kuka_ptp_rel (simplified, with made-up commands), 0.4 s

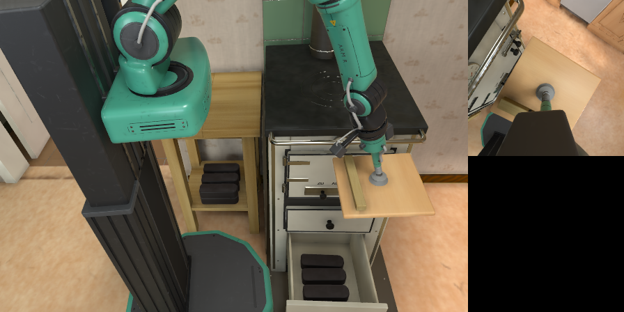R joints 7 38 37 83 40 5 -75, 545 -44 833, 31 1 -95, 46 -87 14, 0. Torso joints 804. Camera 213 -630 1493, -3 74 -68, 100 -3 -8

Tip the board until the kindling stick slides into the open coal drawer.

PTP_REL {A1 0.08, A2 1.44, A3 7.03, A4 -8.24, A5 2.44, A6 -0.15, A7 -2.52}
